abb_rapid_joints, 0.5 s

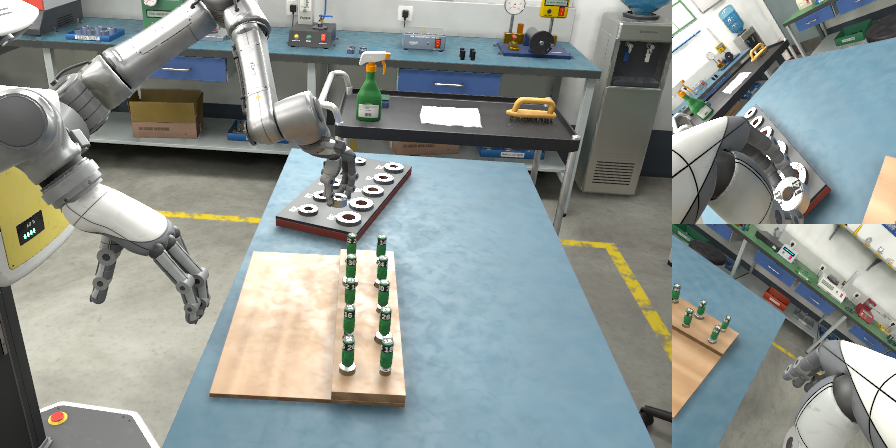R joints 51 94 -15 115 -91 87 -141, 494 -355 262, 0 0 -100, 100 0 0, 104, tips 9 -10 133, 25 112 135, 7 113 135, -11 113 131. L joints 121 56 -124 118 85 -81 143, 633 266 128, 1 3 -100, -42 -91 -4, 31, tips 15 -26 134, 26 -73 135, 6 -74 135, -11 -47 60. Torso joints 591. Base. Camera 795 -953 694, -12 88 -46, 99 15 3
T_ROB_R: MoveAbsJ [50.8,93.8,-15.5,115.0,-90.9,86.7,-141.5], vmax, fine, tool0;
T_ROB_R: g_MoveTo 103.7;
T_ROB_R: Set_thumb [8.8,-10.0,133.1];
T_ROB_R: Set_index [24.9,112.3,134.9];
T_ROB_R: Set_middle [6.5,112.7,135.3];
T_ROB_R: Set_ring [-11.4,113.1,131.3];
T_ROB_L: MoveAbsJ [121.5,55.6,-124.2,118.0,85.0,-80.9,142.6], vmax, fine, tool0;
T_ROB_L: g_MoveTo 31.2;
T_ROB_L: Set_thumb [14.5,-26.0,134.1];
T_ROB_L: Set_index [26.2,-73.3,135.5];
T_ROB_L: Set_middle [6.4,-73.6,135.5];
T_ROB_L: Set_ring [-10.6,-46.8,60.4];
Set_torso [591.0];
Set_base [0.0,0.0,0.0];

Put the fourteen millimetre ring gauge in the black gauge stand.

T_ROB_R: MoveAbsJ [50.7,93.8,-15.5,115.0,-90.9,86.6,-141.5], vmax, fine, tool0;
T_ROB_L: MoveAbsJ [115.3,75.5,-123.9,121.4,68.9,-79.1,126.4], vmax, fine, tool0;
T_ROB_L: g_MoveTo 16.2;
T_ROB_L: Set_thumb [15.2,-36.9,131.3];
T_ROB_L: Set_index [24.5,-68.4,134.2];
T_ROB_L: Set_middle [6.4,-69.4,134.2];
Set_base [0.0,0.1,0.0];
